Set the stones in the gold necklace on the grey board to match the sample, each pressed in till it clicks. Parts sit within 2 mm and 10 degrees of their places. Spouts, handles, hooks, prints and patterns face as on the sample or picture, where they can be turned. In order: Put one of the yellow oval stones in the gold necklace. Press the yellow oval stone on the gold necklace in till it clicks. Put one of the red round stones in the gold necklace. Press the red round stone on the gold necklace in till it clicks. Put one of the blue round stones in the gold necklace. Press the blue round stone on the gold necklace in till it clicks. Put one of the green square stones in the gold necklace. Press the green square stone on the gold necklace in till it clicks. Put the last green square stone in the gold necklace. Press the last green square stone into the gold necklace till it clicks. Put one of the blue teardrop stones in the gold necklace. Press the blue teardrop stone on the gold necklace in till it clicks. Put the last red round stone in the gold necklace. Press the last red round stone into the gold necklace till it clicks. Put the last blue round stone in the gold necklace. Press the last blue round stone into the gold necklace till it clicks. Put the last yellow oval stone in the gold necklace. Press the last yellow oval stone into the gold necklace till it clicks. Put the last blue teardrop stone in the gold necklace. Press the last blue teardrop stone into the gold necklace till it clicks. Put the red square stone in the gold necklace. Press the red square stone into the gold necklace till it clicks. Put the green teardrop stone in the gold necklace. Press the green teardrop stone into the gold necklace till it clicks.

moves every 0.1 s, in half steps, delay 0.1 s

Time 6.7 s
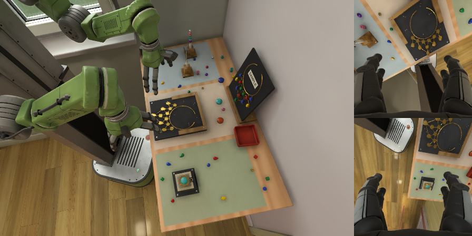C563 R457634308500600501594499535126t518426647i518574647m482574647r482426647e385599307 L471646375502600496464497407126t518574647i518426647m482426647r482574647e401605405

R498500501 L498500501
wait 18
B500499504
B500496513
B501492526
B502488540
B503485552
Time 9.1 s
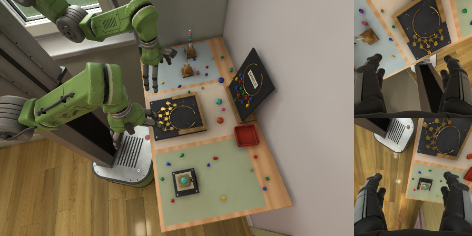C563 R459633310500600501592499540126t518426647i518574647m482574647r482426647e387599306 L470646378502600496468497405126t518574647i518426647m482426647r482574647e400605405

L499498496 B503483561
B503480569
R499498498 B503479574
B504478577
B504478578
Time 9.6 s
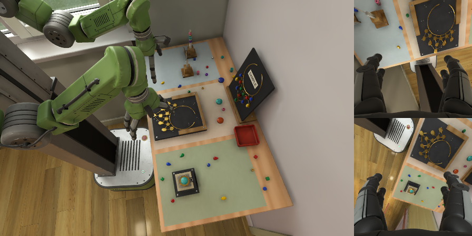C563 R469633322500600501579499561126t518426647i518574647m482574647r482426647e399599301 L463646389503600497492497400126t518574647i518426647m482426647r482574647e389605399

B504478576
B503480571
B503482564
R498500501 B503484555
B502487545
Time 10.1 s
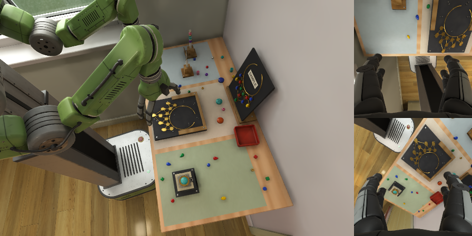C563 R476633336499600501561499579126t518426647i518574647m482574647r482426647e414599298 L452646400504600498518497402126t518574647i518426647m482426647r482574647e378605391

B501491532
B501495519
hold
hold
hold
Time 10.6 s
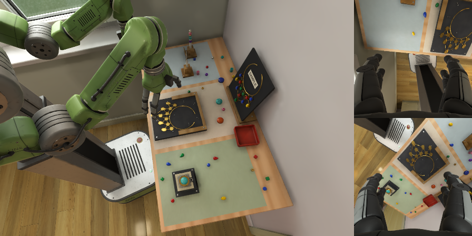C563 R477633341499600501554499584126t518426647i518574647m482574647r482426647e420599298 L448646403504600498526497404126t518574647i518426647m482426647r482574647e374605386

hold
hold
hold
R499502498 L499502498
R499514498e500514500 L499514498e500514500
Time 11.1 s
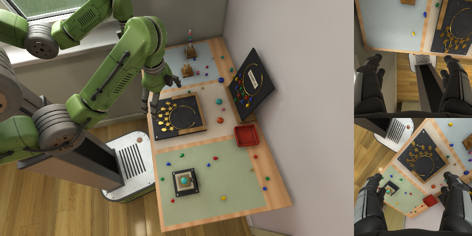C563 R477633341499600501554499584126t518426647i518574647m482574647r482426647e420599298 L448646403504600498526497404126t518574647i518426647m482426647r482574647e374605386

R498530501e500530500 L498530501e500530500
R498544501e500544500 L498544501e500544500
R499548498e500550500 L499550498e500548500
R499546498e500548500 L499548498e500548500
R499538498e500538500 L499536498e500540500
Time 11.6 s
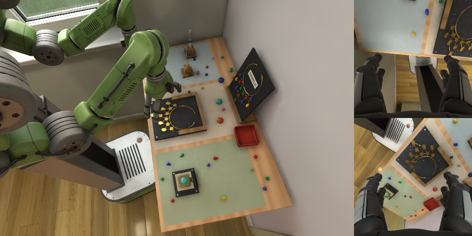C563 R477643341499600501554499584126t518426647i518574647m482574647r482426647e420607298 L448656403504600498526497404126t518574647i518426647m482426647r482574647e374614386

R497522499e500522500 L499518498e500526500
hold
L497500499
hold
hold
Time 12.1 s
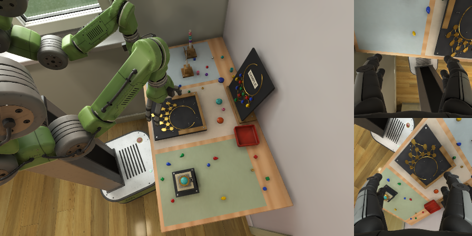C563 R477647341499600501554499584126t518426647i518574647m482574647r482426647e420613298 L448660403504600498526497404126t518574647i518426647m482426647r482574647e374619386

R503498501500498500500 Lt500499500i500501500m500501500r500499500
R518494502499492498500t500506500i500494500m500494500r500506500 L500496500t500494500i500506500m500506500r500494500
R538492503498480497500t500512500i500489500m500489500r500511500 L500494500t500488500i500512500m500512500r500488500
R568492500494458494500t500511500i500489500m500489500r500511500e544498530 L503496501502498499500t500489500i500512500m500512500r500488500
R592498496489436491500t500509499i500489499m500489499r500511499e558502536 L506500501503496498500t500491500i500511500m500511500r500489500
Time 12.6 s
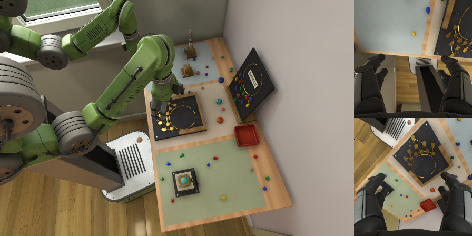C563 R483646342501600500545500589114t518435647i518565647m482565647r482435647e423611300 L448659403504600498526497404114t518565647i518435647m482435647r482565647e375619387

R604506490485420488500t500506500i500489500m500489500r500511500e562506535 L508502502504494495500t500494500i500511500m500511500r500489500e503504501
R605512480482410491500t500505500i500489500m500489500r500511500 L508504502506492494500t500495500i500511500m500511500r500489500
R598516470478404493500t500505500i500488500m500488500r500512500 L507508500507490493500t500495500i500511500m500511500r500489500
R590518461476404492500t500507500i500489498m500489498r500511498 L510510501507488493500t500493500i500511497m500511497r500489497
R580520454472406495500t500508500i500489493m500489493r500511493 L510514501509488492500t500492500i500511493m500511493r500489493
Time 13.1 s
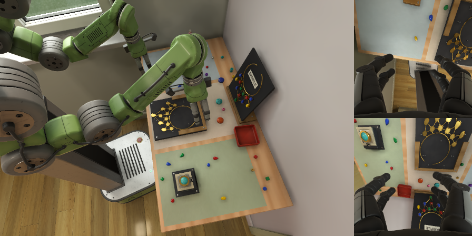C563 R510649337511599489470514594087t518445647i518548647m482548647r482452647e438611308 L451661404509600503533500406087t518555647i518452647m482452647r482548647e374621387

R571522448472406497500t500509500i500488487m500488487r500512487 L511518502509488492500t500491500i500512487m500512487r500488487
R564524440468406500500t500509497i500488486m500488486r500512486 L511520502509486489500t500491497i500512487m500512487r500488487
R557524435465408502500t500509494i500489491m500489491r500511491 L514520503509486489500t500491494i500511491m500511491r500489491
R547526427462410504500t500509491i500489496m500489496r500511496 L514522503509486489500t500492490i500511496m500511496r500489496
R539526421461410507500t500511488i500490499m500490499r500510499 L514524503509486489500t500490487i500509498m500509498r500491498
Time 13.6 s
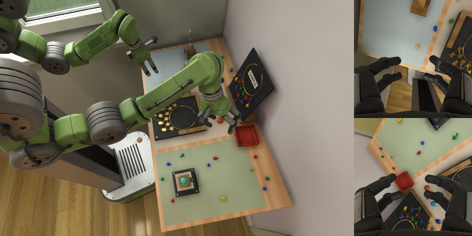C563 R528655322525594477412532534054t518460642i518529632m482529632r482471632e443612308 L455666405516598513545505411053t518540643i518471632m482471632r482529632e372627387

R529530411458410509500t500511489i500494499m500494499r500506499 L514526503510484486500t500489489i500506499m500506499r500494499
R522530403455412511500t500509493i500494499m500494499r500506499 L514526503510484486500t500491494i500505500m500505500r500495500
R510534397453418512500t500506498 L514526503510484486500t500493498i500505500m500505500r500495500
R504534394454422514500t500505500 L514528503509486484500t500495500
R496534404460436512500t500505500i500499500m500499500r500501500 L514528503509486484500t500495500
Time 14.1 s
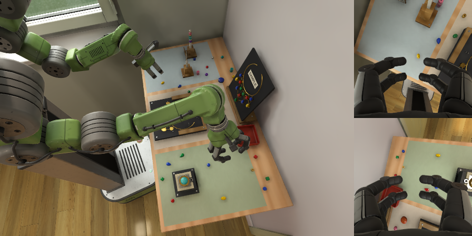C563 R535663297537586467415518451030t518474631i518520630m482520630r482480630e438615302 L460673406524594524558506419030t518526631i518480631m482480631r482520631e370632387

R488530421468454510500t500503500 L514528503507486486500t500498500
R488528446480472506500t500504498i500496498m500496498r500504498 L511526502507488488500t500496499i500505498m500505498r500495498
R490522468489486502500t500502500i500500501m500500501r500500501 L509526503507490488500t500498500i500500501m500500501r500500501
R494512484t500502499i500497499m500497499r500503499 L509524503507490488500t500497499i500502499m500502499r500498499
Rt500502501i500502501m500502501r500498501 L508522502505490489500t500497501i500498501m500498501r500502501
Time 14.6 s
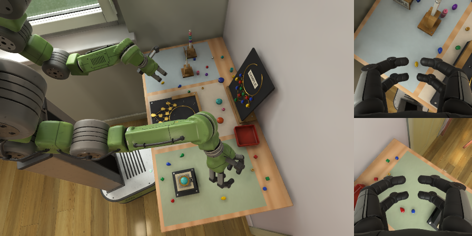C563 R534670281543582462434500425022t518479630i518518630m482518630r482482630e431618298 L464680407531589533567504426021t518521630i518484630m482484630r482516630e368635388

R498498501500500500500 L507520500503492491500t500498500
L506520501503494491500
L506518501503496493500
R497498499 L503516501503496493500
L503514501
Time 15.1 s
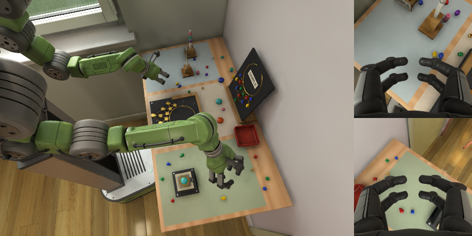C563 R534670281543582462434500425022t518481631i518519630m482519630r482481630e430618298 L466685408536585538572501431020t518519630i518482631m482482631r482518631e367637388

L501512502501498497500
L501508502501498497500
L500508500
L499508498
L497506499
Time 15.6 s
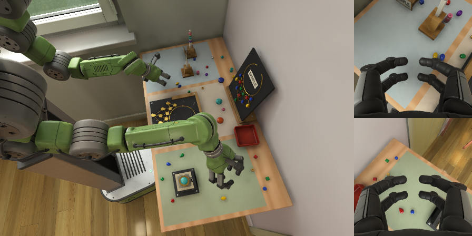C563 R534670281543582462434500425022t518481631i518519630m482519630r482481630e430618298 L467688408537584540573500432020t518519630i518482631m482482631r482518631e367638388

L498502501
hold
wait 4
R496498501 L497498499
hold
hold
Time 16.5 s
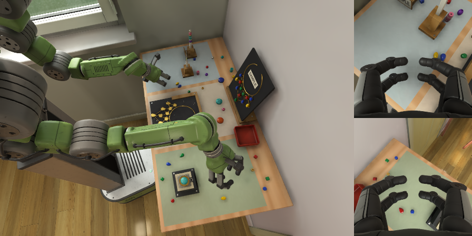C563 R534670281543582462434500425022t518481631i518519630m482519630r482481630e430618298 L467689408537584540573500432020t518519630i518482631m482482631r482518631e367638388

hold
L504488499502496499500
L516476499502492499500
L533476499502484499500
R499498498 L548484499502476499500
L558494497502472499500
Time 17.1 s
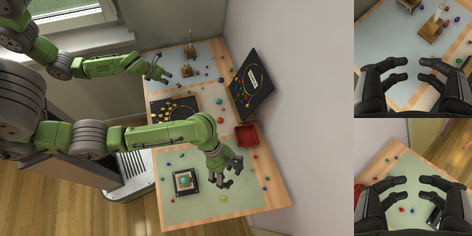C563 R533670281543582462434500425022t518481631i518519630m482519630r482481630e430618298 L470686408535583543577500437020t518519630i518482631m482482631r482518631e372638388

L561502498502472499500
L554510498503474498500
L542516498503478498500
L525520498502488499500
L512518499499494498500
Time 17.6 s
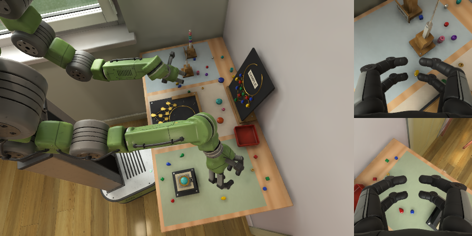C563 R534670281543582462434500425022t518481631i518519630m482519630r482481630e430618298 L485687408524582552590500457020t518519630i518482631m482482631r482518631e393638386

L501512502
L498504501
hold
hold
L497506499t500495500i500505500m500505500r500495500
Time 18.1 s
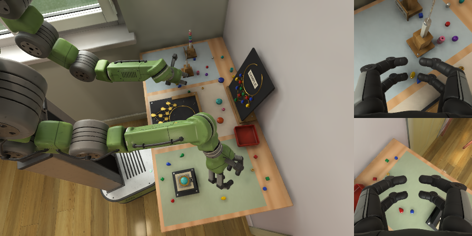C563 R534670281543582462434500425022t518481631i518519630m482519630r482481630e430618298 L487690408523582552591500460020t518519630i518482631m482482631r482518631e395638385

L497512499
L497514499t500495500i500505500m500505500r500495500
L500510500t500497500i500505500m500505500r500495500
L498508501t500497500i500505500m500505500r500495500
L498506501t500497500i500505500m500505500r500495500
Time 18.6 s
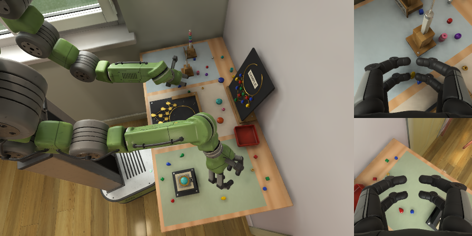C563 R534670281543582462434500425022t518481631i518519630m482519630r482481630e430618298 L487693408523582552591500460008t518512630i518489631m482489631r482511631e395639385

L498506501t500496500i500505500m500505500r500495500
L497506499t500496500i500505500m500505500r500495500
L494506499t500496500
L492506498t500496500
L486506497t500499499i500504498m500503499r500496498
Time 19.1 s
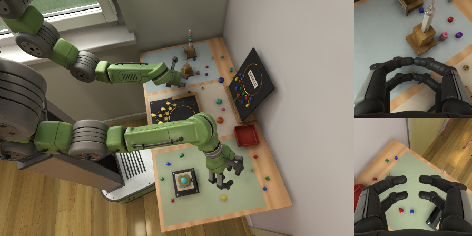C563 R534670281543582462434500425022t518481631i518519630m482519630r482481630e430618298 L486694408524582552591499459000t518508631i518494631m482494630r482507631e395639385

L483506497t500499498i500505497m500504498r500495497
L483506497t500498498r500494497
L482504498
L481504496t500498499r500495498
L482504495m500503499
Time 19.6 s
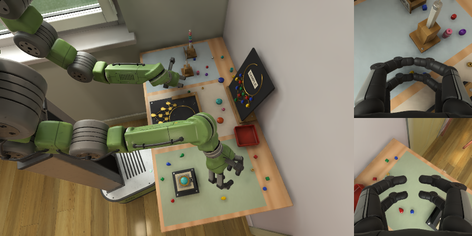C563 R534670281543582462434500425022t518481631i518519630m482519630r482481630e430618298 L483694407524582552591499459000t518507630i518495631m482495630r482507631e392639385

L486502497m500503499r500496497
L489498498
hold
Li500503498m500503498
Lt500499499m500502498
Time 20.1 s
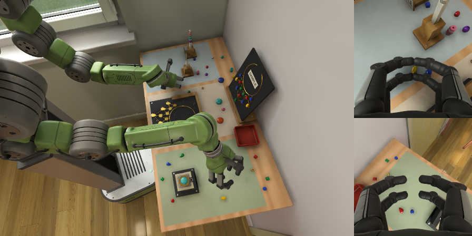C563 R534670281543582462434500425022t518481631i518519630m482519630r482481630e430618298 L481695406524582552591500460000t518508630i518495631m482494630r482506631e390640386

Lr500497498
L498498501m500502499
L498486501500504500500t500502500i500499499m500498500r500501499
L498474501498512501500t500507501i500491500m500491501r500508500
L501474502495528503500t500511502i500486500m500487501r500513500
L505480504492544506500t500509500
L507486503490558507500
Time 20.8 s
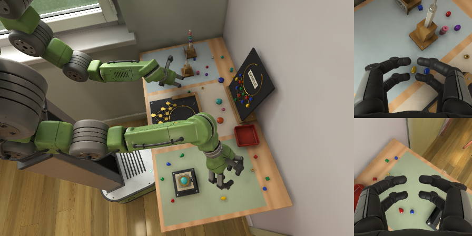C563 R534670281543582462434500425022t518481631i518519630m482519630r482481630e430618298 L481691406529584547585500447014t518516632i518486630m482485631r482515631e387639386

L507488503489566509500t500501499r500502500
L507494503491564508500
L506498501493554507500
L504504499496538505500
L502508499498524504500t500499500i500501500m500501500r500499500
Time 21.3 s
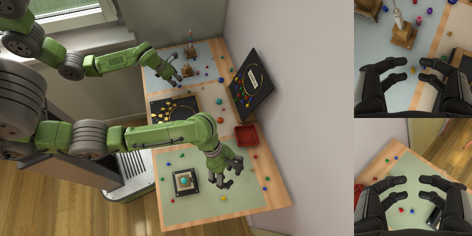C563 R534670281543582462434500425022t518481631i518519630m482519630r482481630e430618298 L484689406540589521546500411022t518519631i518481631m482481631r482519631e382639388

L500506500499512503500
L497502499
hold
hold
L498512501500504500500m500501500r500499500
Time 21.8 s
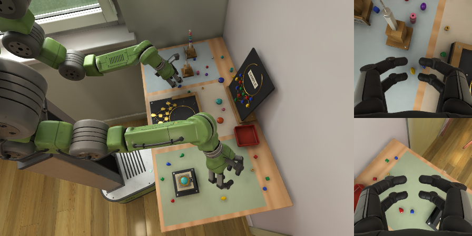C563 R534670281543582462434500425022t518481631i518519630m482519630r482481630e430618298 L484690405540590517539500408020t518518631i518482631m482482631r482518631e382639388

L498524501500508500500t500499500
L497526499
L497522499500502500500
L499518498
L500512500
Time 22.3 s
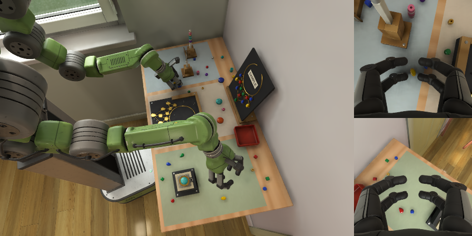C563 R534670281543582462434500425022t518481631i518519630m482519630r482481630e430618298 L484696405541590516536500407019t518517631i518482631m482482631r482518631e382639388

L497508499
L496506501
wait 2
L497502499t500496500i500505500m500505500r500495500
L496500501
L496498501t500496500i500505500
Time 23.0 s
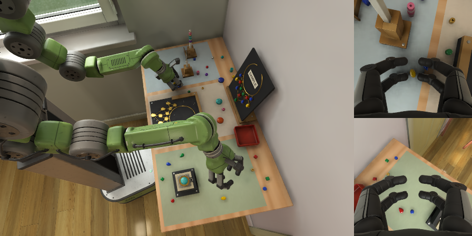C563 R534670281543582462434500425022t518481631i518519630m482519630r482481630e430618298 L484697405541590516536500407018t518516631i518483631m482483630r482517630e382640388

Lt500497500i500505500m500504500r500496500
Lt500497500i500505500m500504500r500496500
Lt500497500i500505500m500505500r500496500
Lt500496500i500505500m500500501r500500501
Lt500496500i500505500
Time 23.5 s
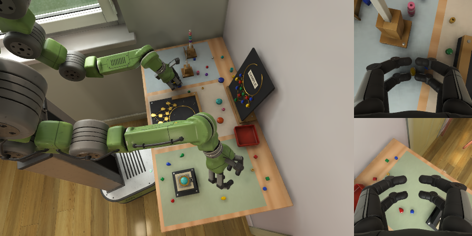C563 R534670281543582462434500425022t518481631i518519630m482519630r482481630e430618298 L484697405541590516536500407004t518511631i518491631m482489631r482511631e382640388

Lt500496500
Li500501499m500501499r500499499
Lt500499499i500503498m500504498r500496498
Lt500500498
L499496498500502500500t500499498i500504498m500505498r500495498
L497482492500504500500i500504498
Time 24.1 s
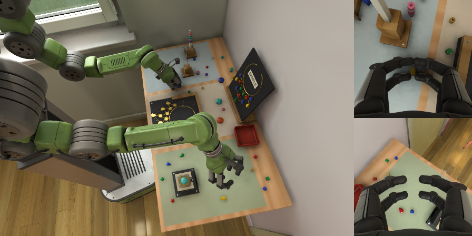C563 R534670281543582462434500425022t518481631i518519630m482519630r482481630e430618298 L484697405541590516536500407000t518508630i518494631m482489631r482511631e382640388

L495466482499508498500
L490456461499518498500
L483458439500530500500
L481466429500536500500
L481476426500538500500
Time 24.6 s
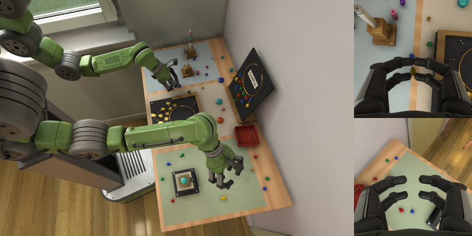C563 R534670281543582462434500425022t518481631i518519630m482519630r482481630e430618298 L482688395543590509520500402000t518508630i518495630m482489631r482511631e378638388

L481486426500538500500
L480494427500538500500
L483502435500534500500
L484510443498528501500
L488516460497520499500
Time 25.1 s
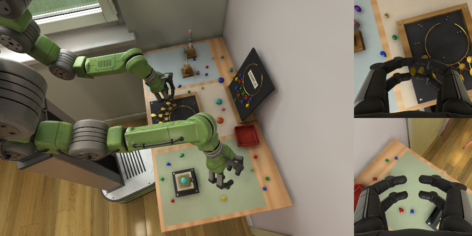C563 R534670281543582462434500425022t518481631i518519630m482519630r482481630e430618298 L477686376543590495487501401000t518508630i518495630m482489631r482511631e374637388

L492518477497512499500
L494512492
L498504497i500502498
hold
Lt500499499
hold
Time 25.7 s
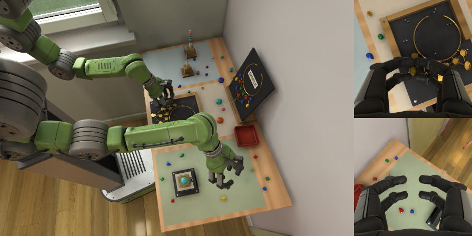C563 R534670281543582462434500425022t518481631i518519630m482519630r482481630e430618298 L476689372543590491480500402000t518508630i518495630m482489631r482511631e373638388

L498504501
L498512501500498500500
L498514501
L498512501i500502499
L498508501t500501500i500499500m500503498r500497498
L497506499t500505501i500494501m500499499r500501499
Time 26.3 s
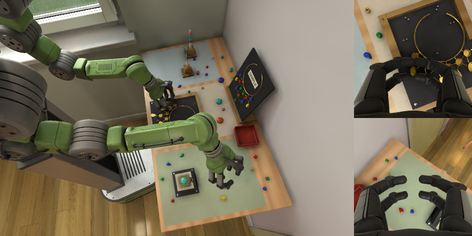C563 R534670281543582462434500425022t518481631i518519630m482519630r482481630e430618298 L476692372543590491481500402000t518508630i518495630m482489631r482511631e373638388

Lt500507501i500491501m500496499r500503499
Lr500504500
Li500495500
L498496501
L498490501
